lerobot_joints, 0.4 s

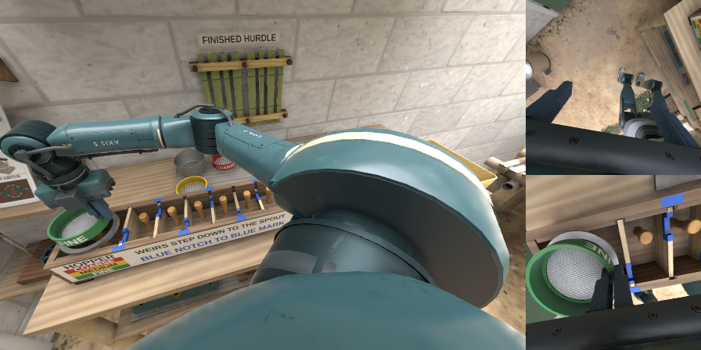R joints 82 22 -80 72 -99 95 92, 551 -113 156, -1 -1 -100, -67 -74 1, 5. L joints 154 58 -115 100 -53 114 -138, 347 316 466, 0 0 -100, 0 -100 0, 110. Torso joints 448. Base. Head -59 42. Camera 72 -72 542, 38 -64 -67, -86 -51 0
{"right_j1.pos": 82.0, "right_j2.pos": 21.7, "right_j3.pos": -80.0, "right_j4.pos": 71.9, "right_j5.pos": -99.1, "right_j6.pos": 95.0, "right_j7.pos": 91.5, "right_grip.pos": 4, "left_j1.pos": 153.7, "left_j2.pos": 58.3, "left_j3.pos": -115.3, "left_j4.pos": 99.6, "left_j5.pos": -53.3, "left_j6.pos": 114.4, "left_j7.pos": -137.9, "left_grip.pos": 100, "t1.pos": 447.7, "forward.pos": 0.0, "left.pos": 0.0, "turn_left.pos": 0.0, "pan.pos": -59.1, "tilt.pos": 42.0}

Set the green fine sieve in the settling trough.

{"right_j1.pos": 80.4, "right_j2.pos": 22.1, "right_j3.pos": -80.6, "right_j4.pos": 72.5, "right_j5.pos": -100.3, "right_j6.pos": 92.9, "right_j7.pos": 91.7, "right_grip.pos": 0, "left_j1.pos": 153.7, "left_j2.pos": 58.3, "left_j3.pos": -115.3, "left_j4.pos": 99.6, "left_j5.pos": -53.3, "left_j6.pos": 114.4, "left_j7.pos": -137.9, "left_grip.pos": 100, "t1.pos": 447.7, "forward.pos": 0.0, "left.pos": 0.0, "turn_left.pos": 0.0, "pan.pos": -59.1, "tilt.pos": 42.0}
